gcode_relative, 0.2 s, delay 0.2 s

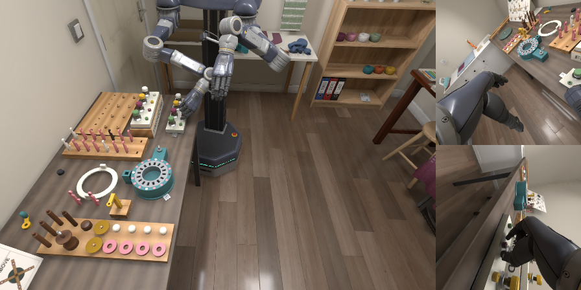R 522 14 887, 18 -65 -74, 98 20 6, 16, tips 13 24 124, 15 67 126, 7 43 69, -10 41 61, -21 39 56. L 559 205 1097, 0 0 -100, -100 0 0, 96, tips 15 12 123, 21 -106 124, 4 -106 125, -13 -107 122, -28 -104 102. Base. Camera 1361 422 1629, -67 -18 -72, -27 96 1

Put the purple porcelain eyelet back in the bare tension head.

T1 G91 G1 X-0.7 Y0.8 Z9.2 A0.0 B0.0 C0.0 S19.9
T1 M100 (thumb) 1.1 0.4 -0.3
T1 M100 (middle) 0.1 -0.6 0.9
T1 M100 (ring) 0.0 -0.1 2.0
T1 M100 (little) -0.5 -0.2 1.9
